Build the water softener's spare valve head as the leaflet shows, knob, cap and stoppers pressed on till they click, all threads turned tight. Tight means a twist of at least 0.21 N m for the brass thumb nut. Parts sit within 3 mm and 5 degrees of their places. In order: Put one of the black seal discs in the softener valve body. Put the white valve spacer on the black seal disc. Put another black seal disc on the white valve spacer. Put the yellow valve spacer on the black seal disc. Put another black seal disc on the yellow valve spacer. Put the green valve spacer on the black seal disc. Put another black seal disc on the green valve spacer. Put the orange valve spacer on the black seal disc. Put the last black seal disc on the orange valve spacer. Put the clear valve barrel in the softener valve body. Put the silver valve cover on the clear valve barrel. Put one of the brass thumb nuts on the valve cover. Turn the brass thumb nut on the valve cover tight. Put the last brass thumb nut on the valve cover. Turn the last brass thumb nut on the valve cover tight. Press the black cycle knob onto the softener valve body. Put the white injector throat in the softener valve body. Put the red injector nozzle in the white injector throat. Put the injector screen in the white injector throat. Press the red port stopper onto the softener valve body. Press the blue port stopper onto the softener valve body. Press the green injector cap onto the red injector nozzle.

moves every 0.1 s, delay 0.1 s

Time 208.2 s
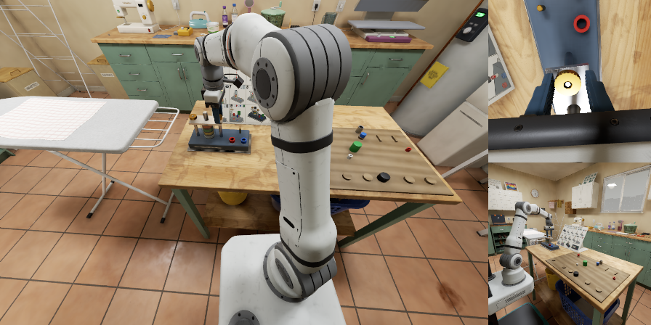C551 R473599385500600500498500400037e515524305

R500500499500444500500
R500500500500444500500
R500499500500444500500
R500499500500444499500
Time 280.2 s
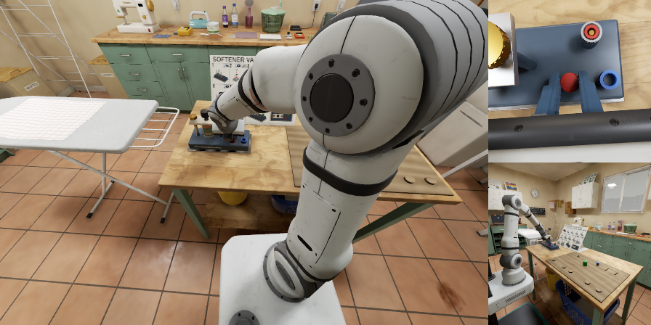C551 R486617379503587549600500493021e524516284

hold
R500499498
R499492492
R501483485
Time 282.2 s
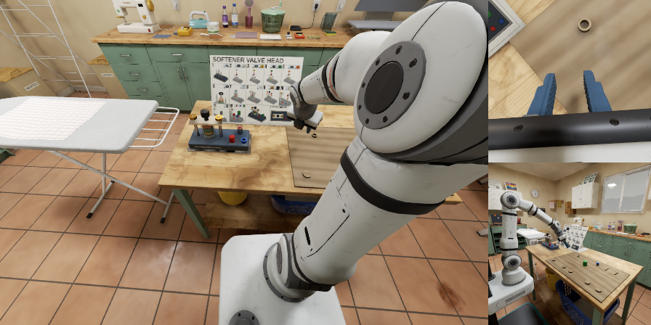C551 R562609383532587537575500434033e535515278

R556502509500510499500
R556503509500511499500
R555503509500511499500
R555503509501511500500
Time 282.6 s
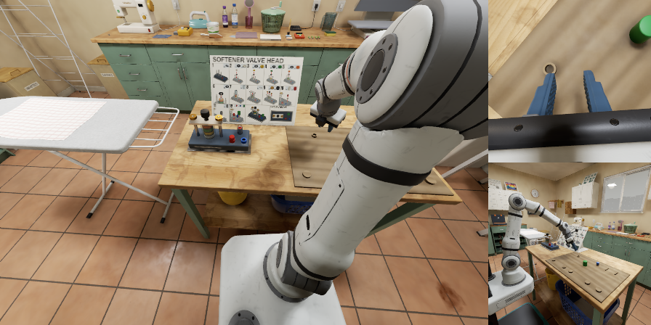C551 R585610386538587531564500423033e540516287

R555503509501512500500
R556503509500512499500
R555503509500511499500
R555503508500510499500
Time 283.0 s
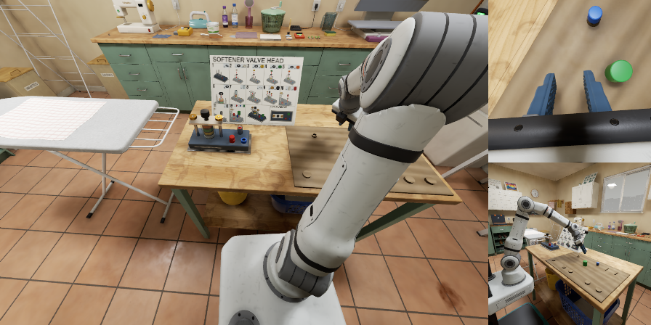C551 R609611390542587525550500414033e548520298

R554503508500510499500
R550503508500509499500
R540502506500508499500
R528501505500506499500
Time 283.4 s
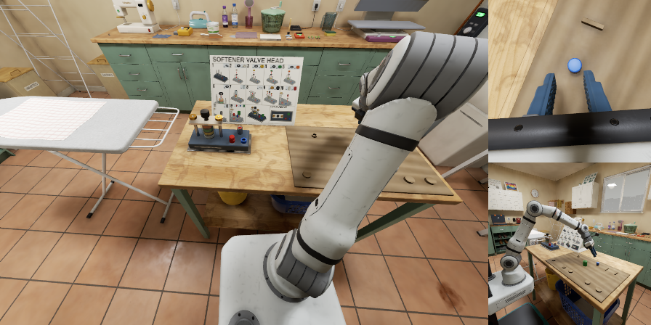C551 R630612393546587519538500408033e558526307

R514500503
R505500501
hold
hold
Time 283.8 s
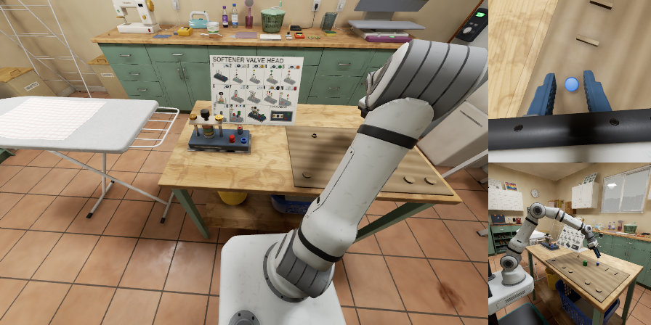C551 R636612394547587517534500406033e562529311

R499508500
R499517499
R500524500
R500526500
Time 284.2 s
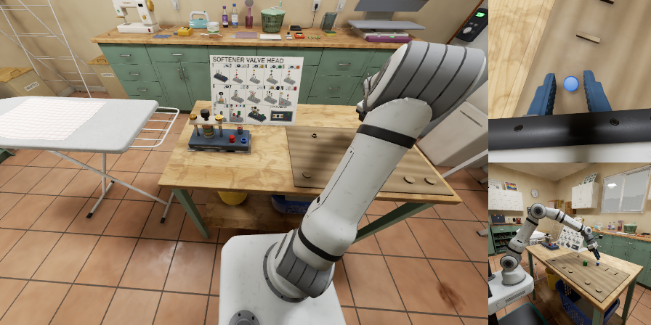C551 R636617394547587517534499406033e563529312

R499523499
R499517500
R500509500
hold
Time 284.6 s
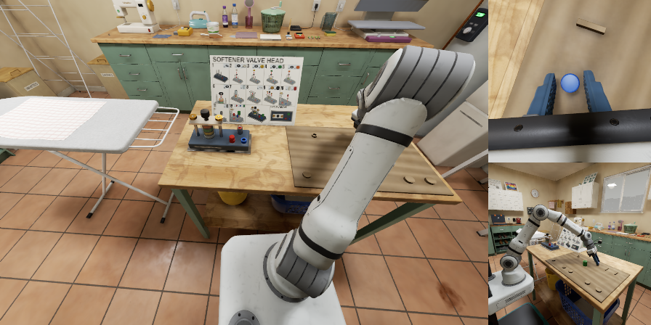C551 R636626394547587517534499406033e565532315

hold
hold
R500499500500500501467
hold
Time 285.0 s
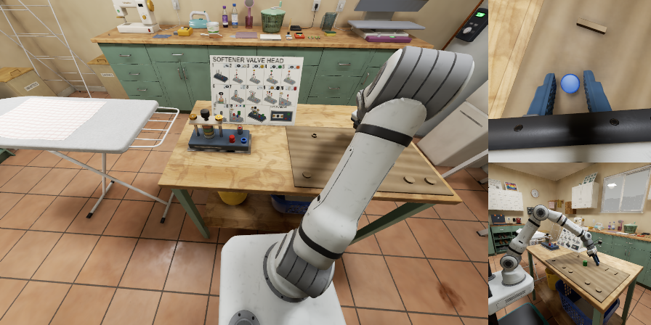C551 R636626394547587517534499406033e565532315

hold
hold
R500499500
R500489500
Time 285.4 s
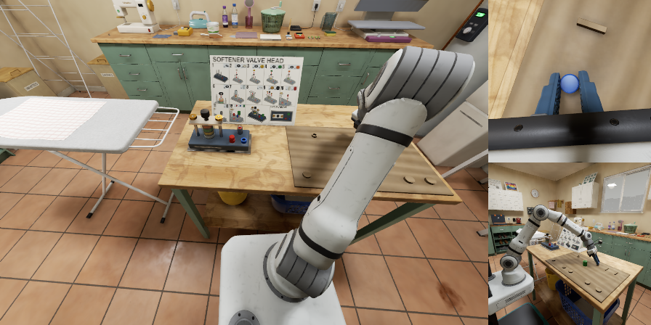C551 R636626394546587517534500406021e565532315

R498479499
R486475497501497500500
R473478496500493500500
R460485494500491500500
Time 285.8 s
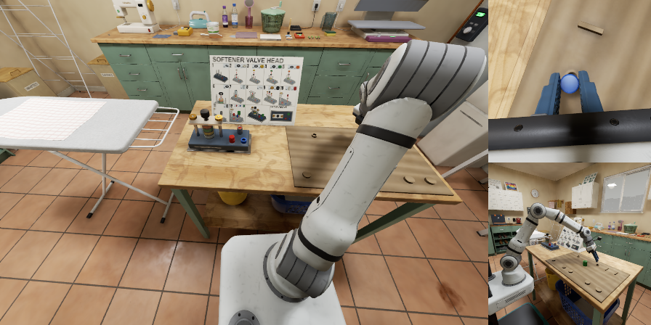C551 R632618393546587519537500407021e562529311

R451493493500489500500
R447497492500488500500
R446497492500488500500
R447497492500488501500
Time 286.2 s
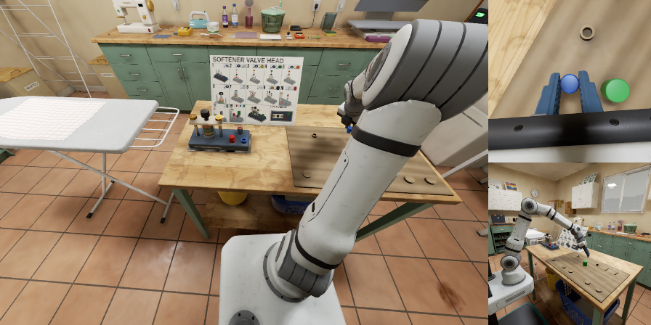C551 R611615390543586526552500415021e552522302

R447497492499488501500
R447497492499488501500
R446497492500488500500
R446497492500488500500
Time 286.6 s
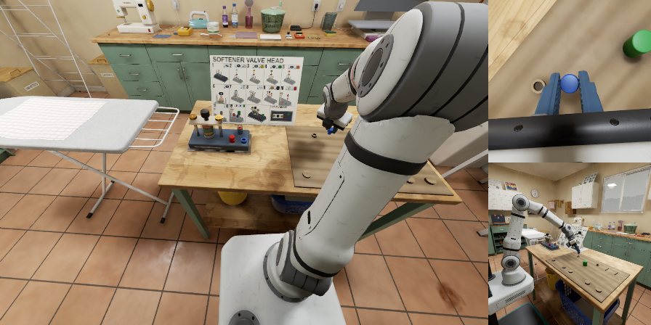C551 R588613387537587533566500425021e543518291

R446497492500488501500
R446497492500488501500
R446497492500488501500
R446497492500487501500
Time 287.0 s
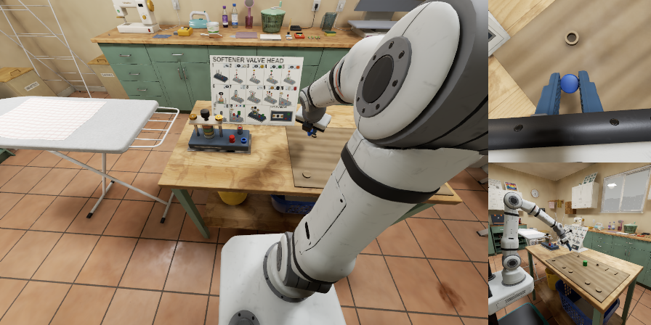C551 R565612383531586539579500438021e537515281

R445497492500486501500
R445497492499486501500
R445497492499486501500
R445497492500485500500
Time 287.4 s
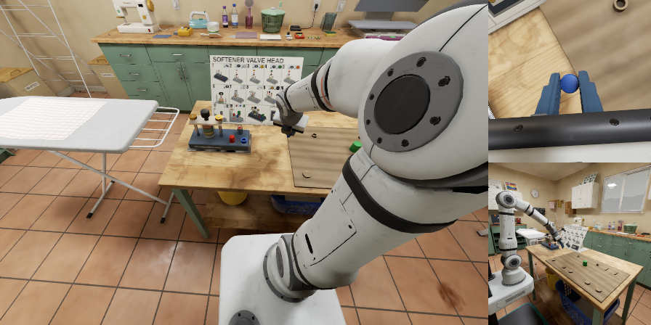C551 R542611379523587544589500455021e534514273

R445497491500484500500
R445497491500485501500
R446497492500487501500
R447497492500488501500
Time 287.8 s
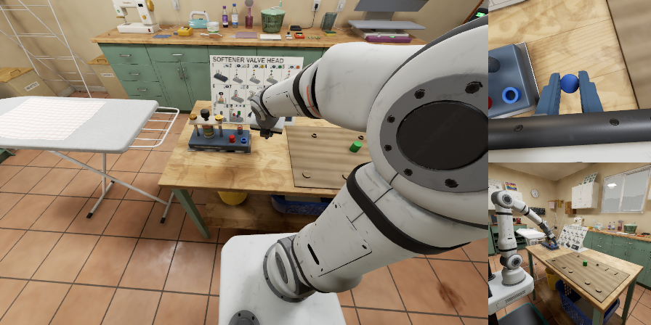C551 R518610375513586549597500475021e534514269

R450497493499488501500
R461498494499490501500
R474499496500493501500
R486499498
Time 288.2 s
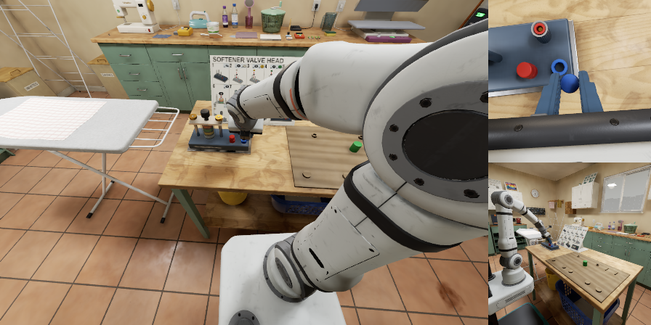C551 R500609372505587549600500491021e533514269

R493499500500499500500
hold
hold
hold
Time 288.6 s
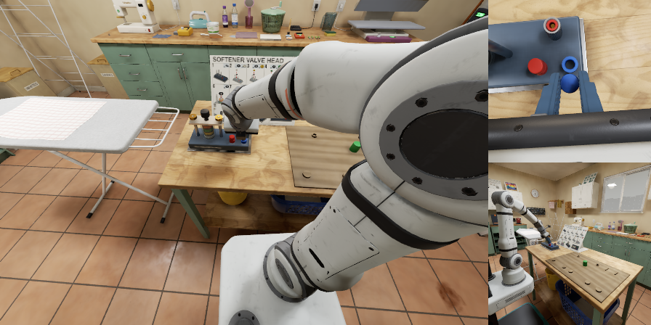C551 R497608371504587550600500492021e533514269

R501502510
R502505518
R502509519
R501510513500499500500
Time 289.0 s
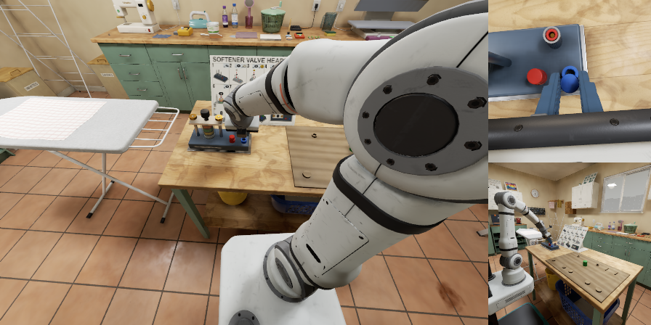C551 R498610376504587549600500492021e531514273

R500510506
R500509502
R500509499
R500509499
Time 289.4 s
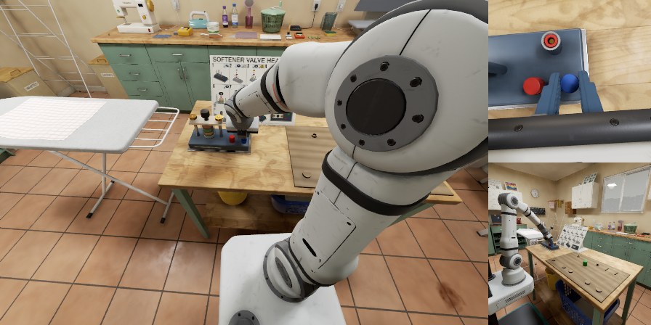C551 R498614379504587549600500493021e529515278

R500509500
R500509500
R500508500
R500509499
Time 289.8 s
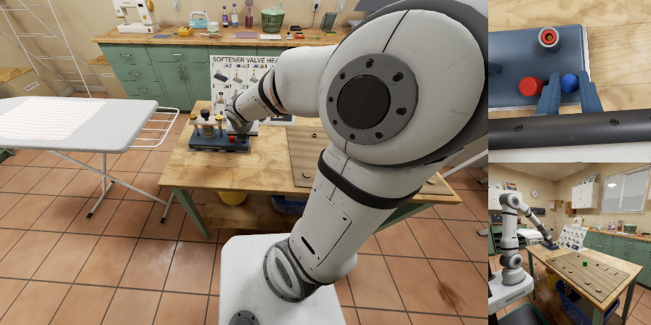C551 R498617379503587550600500493021e528515280

R500510499
hold
hold
R500511499
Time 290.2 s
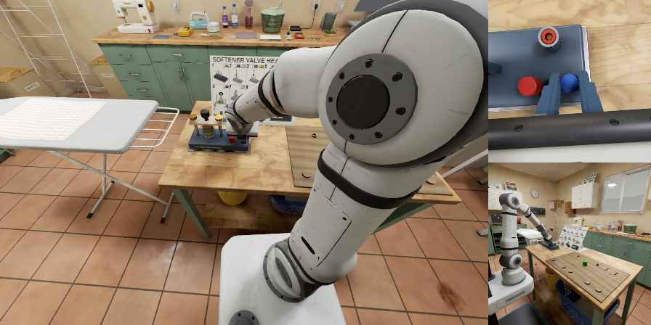C551 R498618379503586551600500493021e528515280

R500512499
R500513500
hold
hold
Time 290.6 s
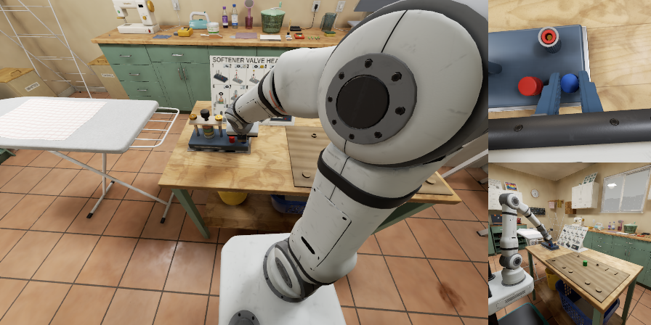C551 R498618379503586551600500493021e528515280

R500505499
R500499499
R500497499
hold
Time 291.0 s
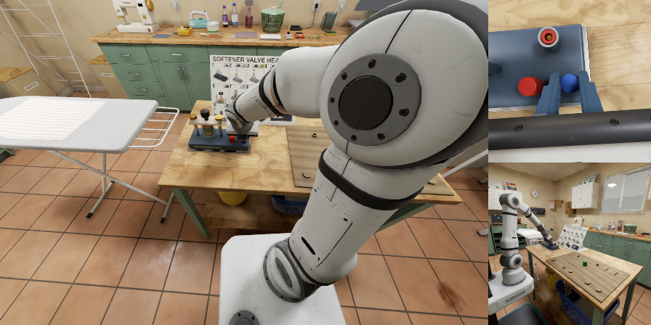C551 R498617379503587550600500493021e529515279

hold
R500497499500500500523
hold
hold
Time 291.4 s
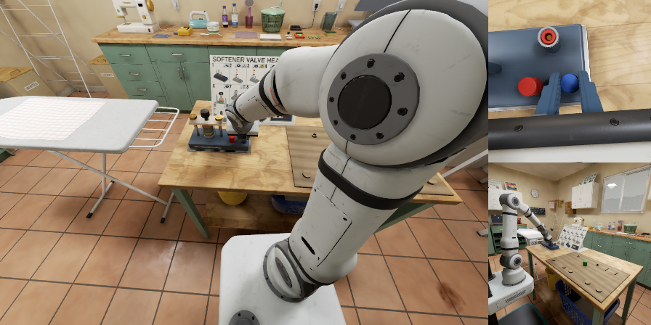C551 R498617379503587550600501493024e529515279

hold
hold
hold
R500499499
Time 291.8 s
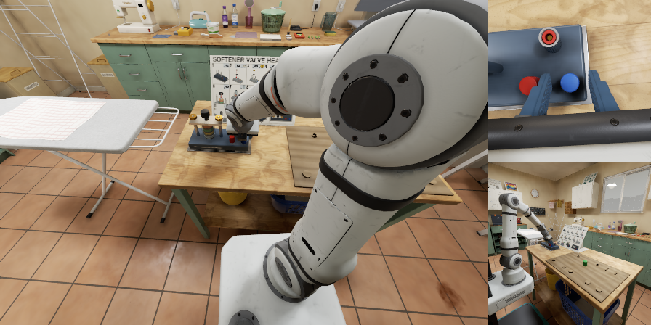C551 R498617379503587550600500493044e529515279

R499491492
R501481484500501500500
R510475479500503500500
R522475480500506500500
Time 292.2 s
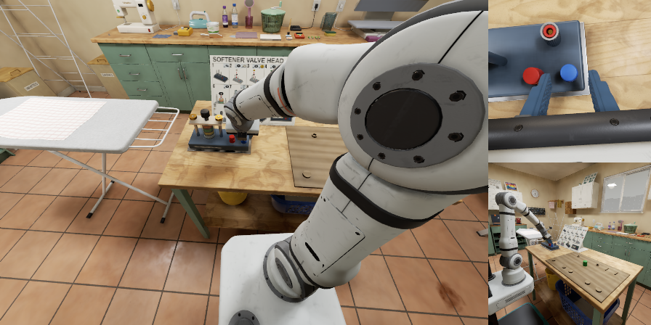C551 R498611374504587550600500492044e531515274

R538485489500510500500
R551497498500513500500
R557504503499515499500
R559504503500516499500
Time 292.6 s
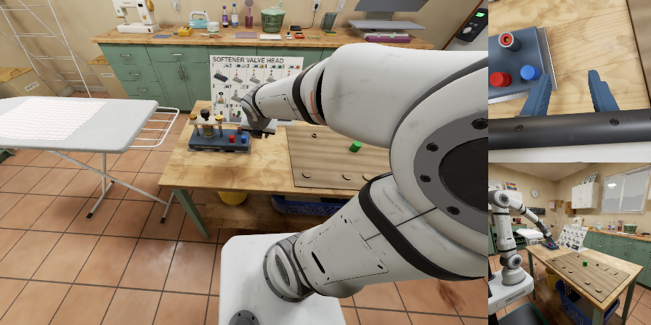C551 R516607370511587549597501477044e536514263

R559503503500516499500
R559503503500517500500
R559504503500517500500
R559504502500516499500
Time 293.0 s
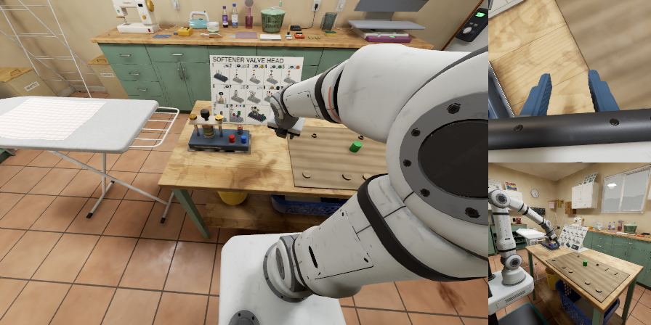C551 R538608371521587545590501457044e535514263

R559503502500516499500
R559503503500516499500
R559504503500516499500
R558504502500516499500
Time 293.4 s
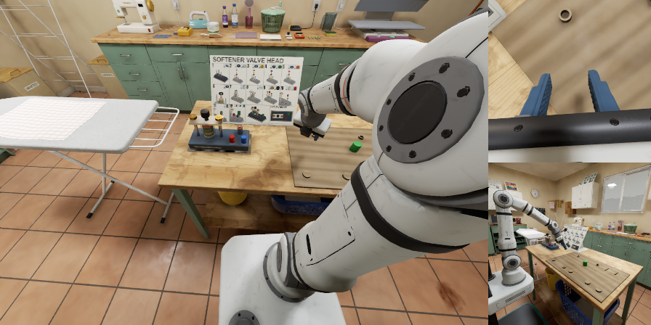C551 R566609373532587538576501435044e535514269

R558503502500516499500
R559503502500517499500
R559504503500517499500
R558504502500516499500
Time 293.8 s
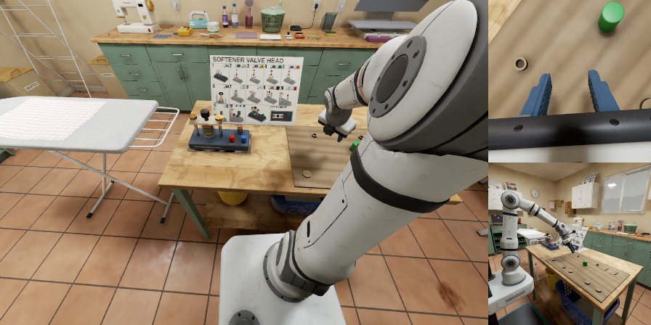C551 R590611373540587529558501419044e538515279

R556504502500514499500
R553503502500513499500
R543503502500511499500
R530502501500508499500
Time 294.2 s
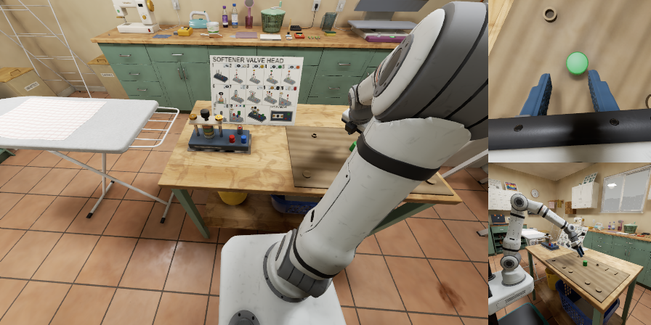C551 R613612374545587520540500409044e546518289

R516501500500505499500
hold
R501500501500500500500
hold
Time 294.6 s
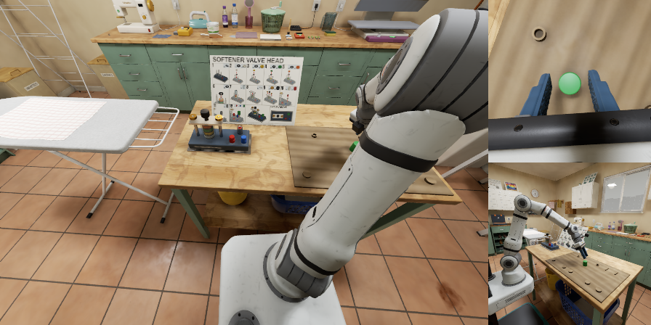C551 R619613374547587517535500406044e550519293

R500500500
R500501500
R500508500
R500517500
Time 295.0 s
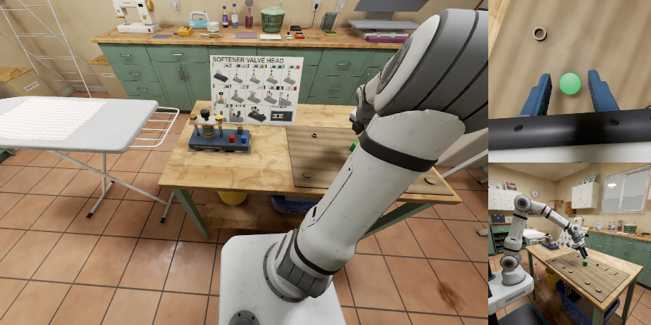C551 R619613375546587517535500406044e550519294

R499523501
R499525501
R500522500
R500517500
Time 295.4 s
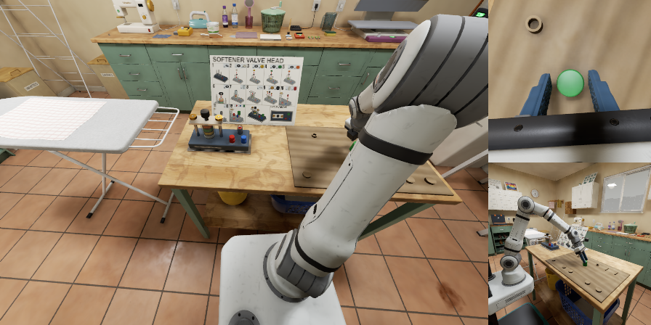C551 R619623375546587517535500406044e552521297

R500510499
hold
hold
R500499500
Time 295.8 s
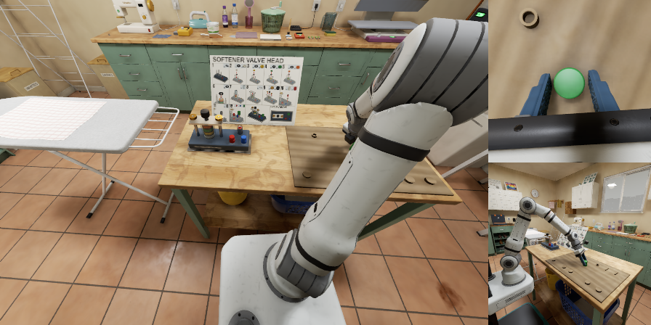C551 R619627375546587517535500406044e554522299

R500499500500500500460
R500499500500500500460
R500500500500500500460
R500500500500500500461
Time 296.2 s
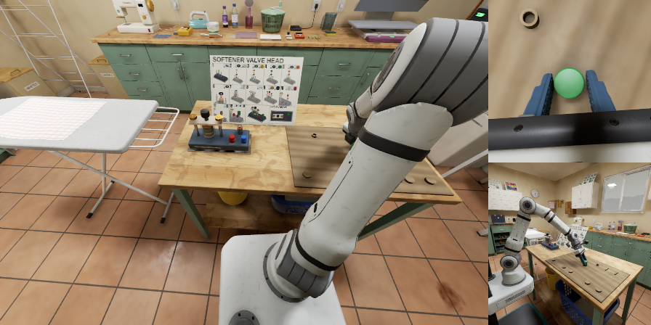C551 R619626375546587517535500406034e554522299

hold
hold
R499498500
R498488500
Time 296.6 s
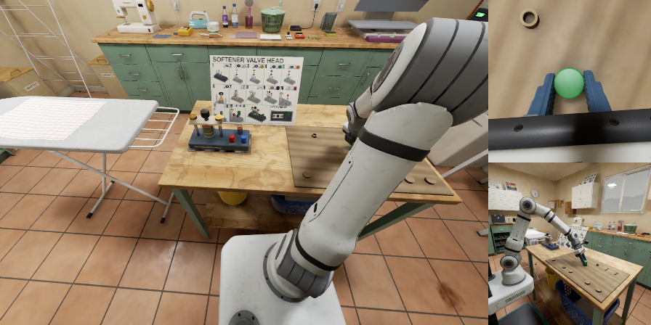C551 R619626375546587517535500406033e553522299

R494478501500499500500
R478478502500493500500
R462485504500487500500
R451489506500483500500
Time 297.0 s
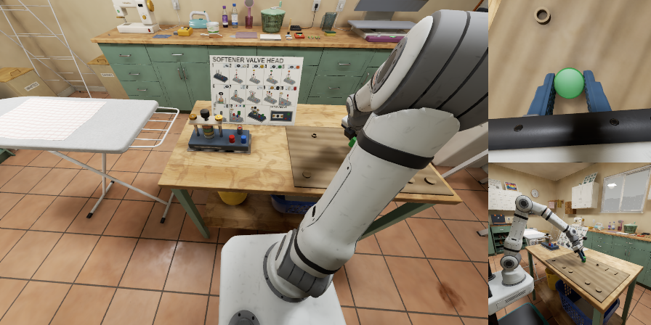C551 R612619375545587520542500409033e550519295

R446492506500483500500
R445494505500482501500
R447494505500481501500
R447494506500481501500
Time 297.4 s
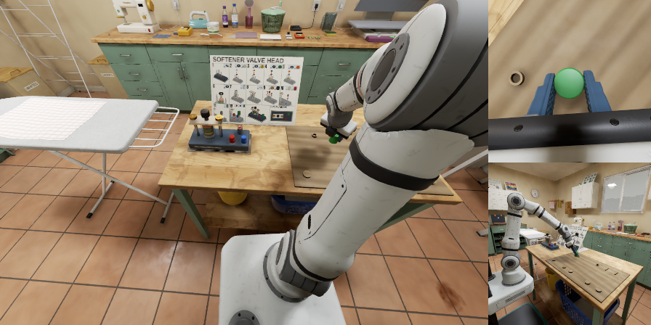C551 R590615377539587532564500423033e541516286

R445494506500481501500
R443494506500480500500
R442494505500480501500
R441494505500480501500
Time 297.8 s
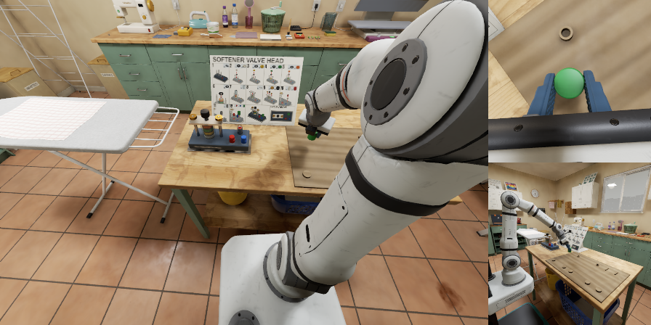C551 R566613380529586541583499444033e536515278

R442493505500480501500
R442493505500480501500
R442494505500481501500
R444494505500481500500
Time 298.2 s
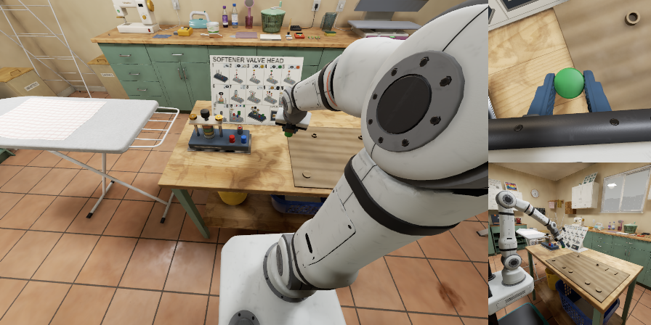C551 R541610382515587548595500470033e534514273

R446494505500480500500
R446494504499481501500
R446494504499482501500
R445494504500482501500
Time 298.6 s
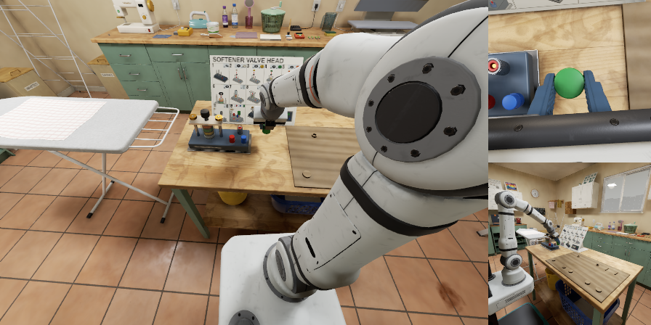C551 R518607383502587549600499498033e533514273

R447494504500483501500
R458495503500487501500
R471497502500491501500
R484498501500495501500
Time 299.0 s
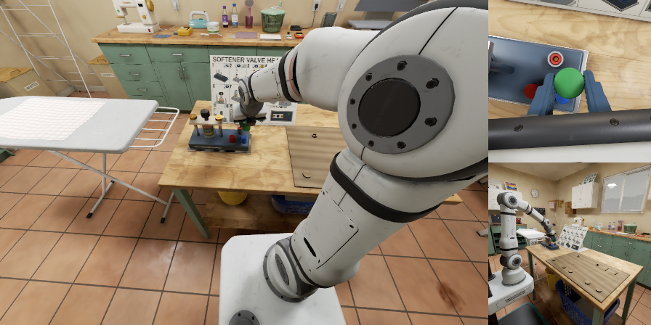C551 R499605384491587549598500519033e531515276

R493499501500497500500
R498500501
hold
hold
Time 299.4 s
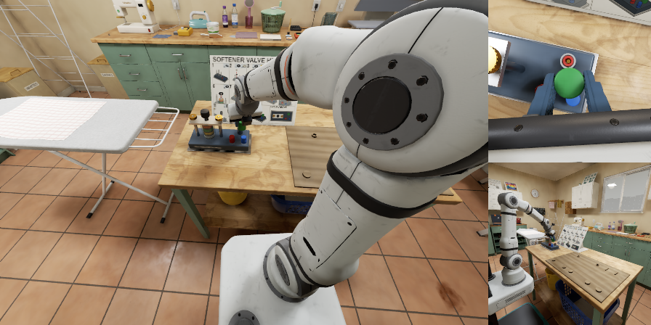C551 R495604385489587548597500523033e531515277

R497503510
R494507519
R494512521
R496513515
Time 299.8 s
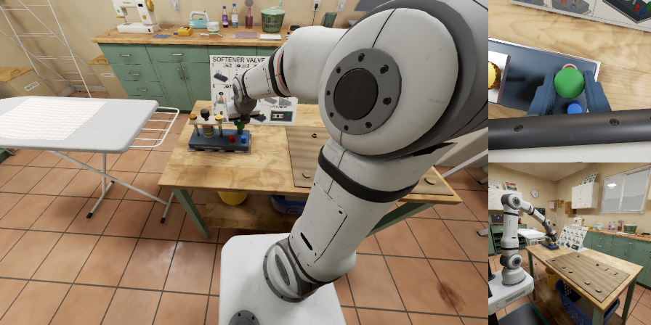C551 R494607390489587548597500523033e529515281

R498512508
R499510503
R500511500
R500513499
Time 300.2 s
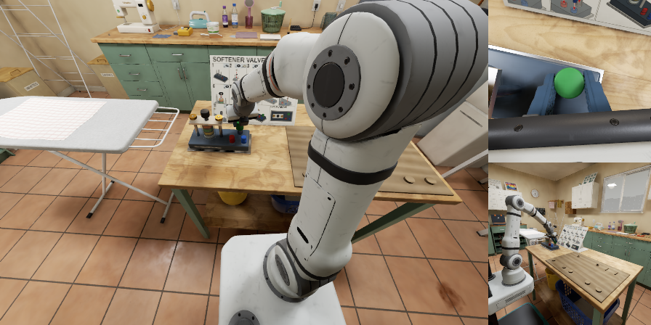C551 R493612393489587548597500523033e527517288

R500515500
R500514499
R500511500
R500509500
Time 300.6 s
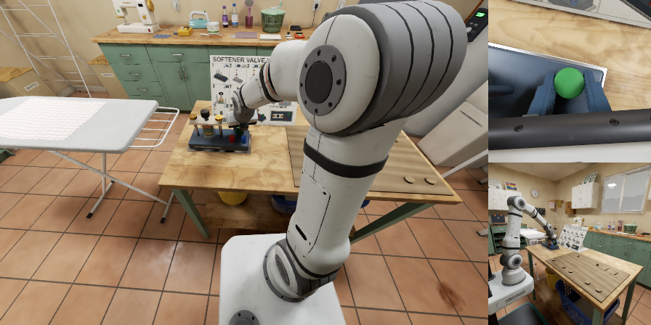C551 R493618393489587548597500523033e526517290

R500512499
R500514500
R499515499
hold
